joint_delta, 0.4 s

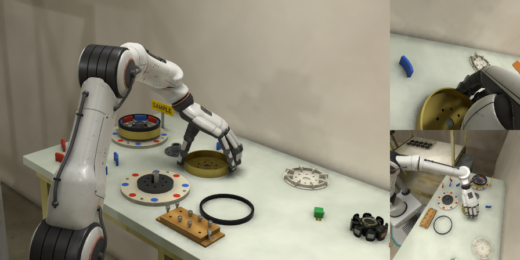R joints -50 28 85 -61 75 72, 570 418 871, -1 0 -100, 90 -43 -1, 134, tips 21 -13 176, 30 143 177, 5 143 178, -18 135 173, -40 136 152. Torso joints 370. Base. Camera -106 -846 1544, 41 83 -37, 90 -43 4

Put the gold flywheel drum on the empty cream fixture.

R499444524509484439485t501554504i499468503m500482500r500495501l500500500 B500500500
